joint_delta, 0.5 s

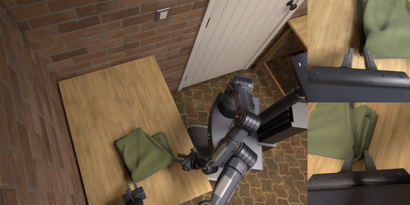R joints -81 78 -16 80 -43 55 148, 360 213 75, 66 -27 -71, -60 -75 -28, 26. L joints 55 68 56 52 -27 69 -80, 603 397 75, 28 -62 -73, -86 -50 10, 26. Torso joints 593. Base. Camera 555 473 1448, -1 -39 -92, -99 -12 6

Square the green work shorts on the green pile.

R513460529478536540459500 L511451514533453499554500 B500500500
